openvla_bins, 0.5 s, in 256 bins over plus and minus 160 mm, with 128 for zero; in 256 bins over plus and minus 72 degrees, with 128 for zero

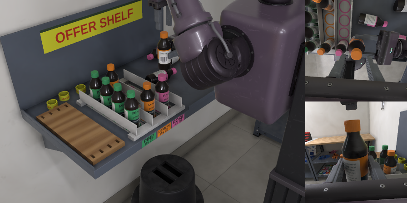R 44 -180 1271, -70 41 -58, -71 -38 59, 48. L 39 -271 1207, 2 83 55, 70 -40 59, 42. Base. Camera 743, -2 -83 -56

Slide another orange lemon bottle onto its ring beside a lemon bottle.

128 128 128 128 128 128 94 129 142 137 128 128 128 98 128 128 128
